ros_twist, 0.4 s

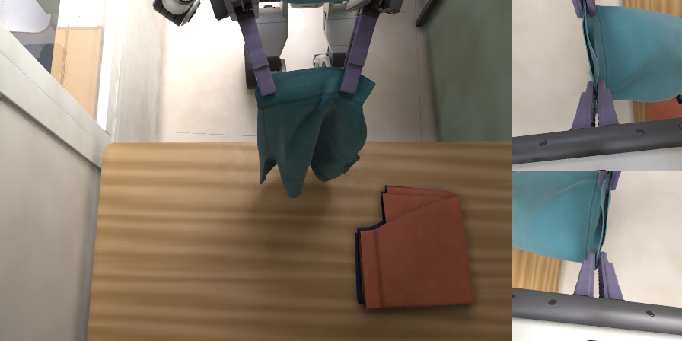R 609 -202 522, 86 25 -45, 47 -3 88, 8. L 615 -70 523, 85 -27 -46, -47 2 -88, 5. Base. Camera 923 -240 1193, -25 2 -97, 6 100 0

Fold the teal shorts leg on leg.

right_twist: {linear: {x: -0.009, y: 0.002, z: -0.002}, angular: {x: -0.01, y: 0.21, z: 0.00}}
right_gripper: {position: 0.008}
left_twist: {linear: {x: -0.012, y: 0.003, z: -0.003}, angular: {x: 0.01, y: -0.05, z: 0.02}}
left_gripper: {position: 0.004}
cmd_vel: {linear: {x: 0.000, y: 0.000}, angular: {z: 0.000}}
